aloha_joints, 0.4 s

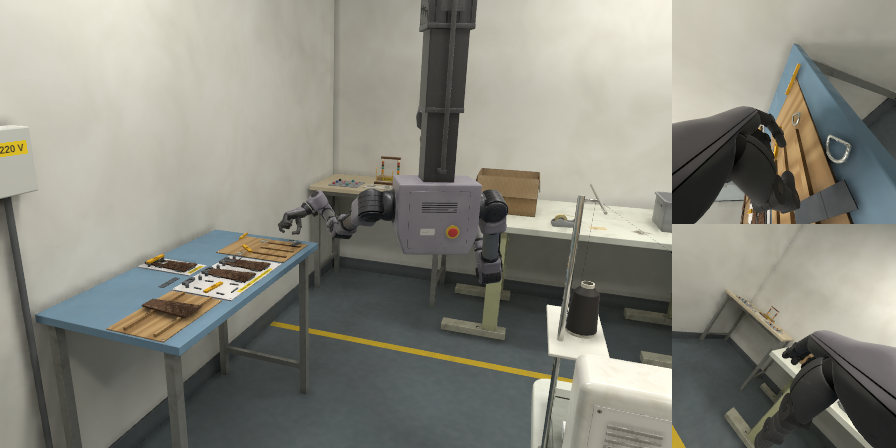R joints 18 10 131 7 -83 7, 549 -299 132, 47 0 -88, 88 0 47, 96, tips 15 -12 123, 26 105 124, 5 106 125, -16 106 122, -40 102 103. L joints 54 16 41 -47 -102 47, 540 569 48, -55 23 -80, -19 -97 -15, 20, tips 16 -22 108, 23 -71 109, 5 -43 75, -11 -40 66, -27 -37 60. Torso joints 318. Base. Camera -1789 399 773, 96 -2 -28, -2 -100 1
[0.939, 0.286, 0.715, -0.822, -1.781, 0.823, 0.21, 0.016, -0.022, 0.108, 0.023, -0.071, 0.109, 0.005, -0.043, 0.075, -0.011, -0.040, 0.066, -0.027, -0.037, 0.060, 0.317, 0.180, 2.279, 0.123, -1.451, 0.117, 1.00, 0.015, -0.012, 0.123, 0.026, 0.105, 0.124, 0.005, 0.106, 0.125, -0.016, 0.106, 0.122, -0.040, 0.102, 0.103, 0.318, 0.000, 0.000, 0.000]

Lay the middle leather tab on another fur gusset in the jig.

[0.813, 0.230, 0.866, -0.833, -1.830, 0.850, 0.21, 0.016, -0.022, 0.108, 0.023, -0.071, 0.109, 0.005, -0.043, 0.075, -0.011, -0.040, 0.067, -0.027, -0.038, 0.060, 0.319, 0.176, 2.277, 0.121, -1.451, 0.115, 1.00, 0.015, -0.012, 0.123, 0.026, 0.105, 0.124, 0.005, 0.106, 0.125, -0.016, 0.106, 0.122, -0.040, 0.102, 0.103, 0.318, 0.000, 0.000, 0.000]
